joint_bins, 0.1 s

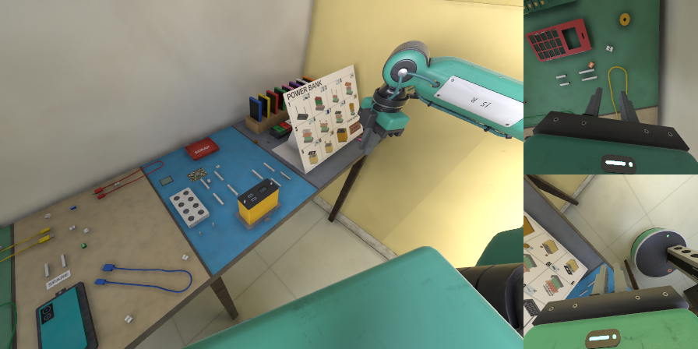R joints 105 83 -91 120 -81 102 -44, 437 -436 213, 0 0 -100, -99 14 0, 11. L joints 99 81 -105 80 -87 85 -92, 523 668 93, 0 -1 -100, 100 -2 0, 32. Torso joints 590. Base. Camera 129 -26 559, 65 -23 -73, -33 -94 0

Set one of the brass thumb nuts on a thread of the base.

128 128 128 128 128 128 128 26 125 125 129 114 130 127 130 74 128 128 128 128
